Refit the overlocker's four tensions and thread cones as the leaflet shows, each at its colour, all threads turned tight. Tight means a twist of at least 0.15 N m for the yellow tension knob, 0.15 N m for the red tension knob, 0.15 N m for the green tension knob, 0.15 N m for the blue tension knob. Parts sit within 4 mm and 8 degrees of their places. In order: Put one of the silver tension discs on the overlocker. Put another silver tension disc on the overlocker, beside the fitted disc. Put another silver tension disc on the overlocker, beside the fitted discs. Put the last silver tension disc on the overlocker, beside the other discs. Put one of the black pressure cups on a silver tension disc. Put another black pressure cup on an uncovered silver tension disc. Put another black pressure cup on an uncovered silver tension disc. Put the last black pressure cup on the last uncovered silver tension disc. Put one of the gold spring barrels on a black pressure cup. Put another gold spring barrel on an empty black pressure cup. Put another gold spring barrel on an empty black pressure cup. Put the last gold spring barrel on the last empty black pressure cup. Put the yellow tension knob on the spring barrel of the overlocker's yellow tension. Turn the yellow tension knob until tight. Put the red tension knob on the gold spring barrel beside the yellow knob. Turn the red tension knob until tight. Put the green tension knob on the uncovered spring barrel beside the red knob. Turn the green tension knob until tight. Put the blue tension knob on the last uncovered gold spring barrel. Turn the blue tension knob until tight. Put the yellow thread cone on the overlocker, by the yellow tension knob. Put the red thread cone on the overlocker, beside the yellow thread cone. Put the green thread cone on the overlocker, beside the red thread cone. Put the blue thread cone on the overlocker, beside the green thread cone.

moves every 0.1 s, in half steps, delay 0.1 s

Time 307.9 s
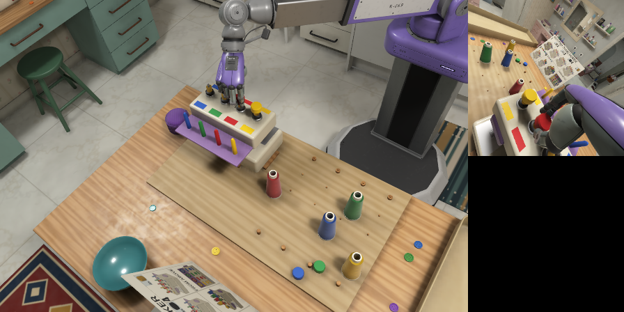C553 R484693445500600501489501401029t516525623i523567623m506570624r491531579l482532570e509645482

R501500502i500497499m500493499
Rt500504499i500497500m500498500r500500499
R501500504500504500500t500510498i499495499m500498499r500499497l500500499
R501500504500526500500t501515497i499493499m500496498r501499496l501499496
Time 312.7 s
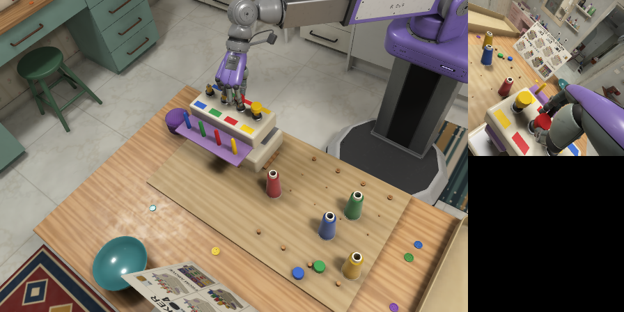C553 R484693445501600501443501418024t515527622i524565623m506566624r491531575l483531566e524646479

R501500502500616503500t501513497m500491497r500499496l501500496
R502500503501616502500t501513496i499493498r500499496l501499496
R502500503501616502500r500499496l500499496
R502500503501616502500r500499496
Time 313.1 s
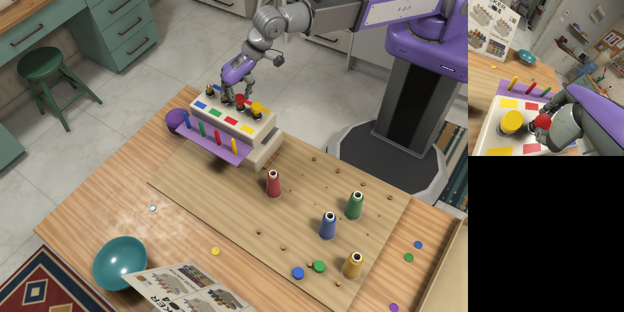C553 R484693445501600499401501483023t515528622i524565623m506567624r492529571l484531561e535646465

R502500503503618500500r500499496l500500498
R502500503503616500500r500499496l500501498
R502500503503616500500
R502500503502616499500r500500496
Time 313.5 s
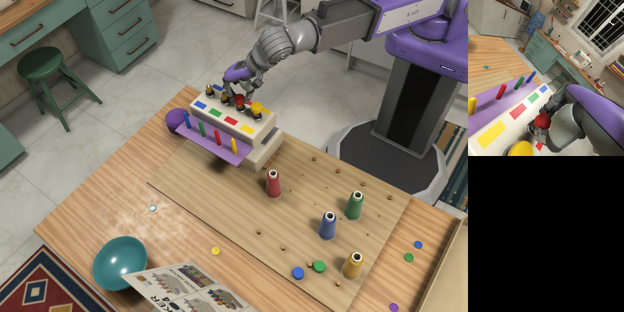C553 R483693445500600499419500559023t516528622i524565623m506566624r492528567l483531558e530646446

R504498502502606499500t499506498i499496499m500495498r500500499
R504498502502588499500t499500500i500499500m500501500r500500501l500499501
R503498500502560499500i500501500r500500502
R503498500502530499500t500499500m500501500
